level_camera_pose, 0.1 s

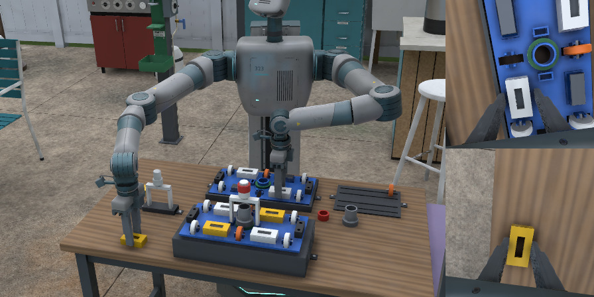R -316 972 1388, 0 100 0, 33 0 94, 40. L 167 945 1609, 0 100 0, 28 0 96, 56. Base. Camera 994, -2 44 90, 100 4 0
R421743597500600500533500594040 L542736652500600500528500596056 B500500500

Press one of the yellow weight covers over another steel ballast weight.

R422734597500600500533500594030 L542729652500600500528500596056
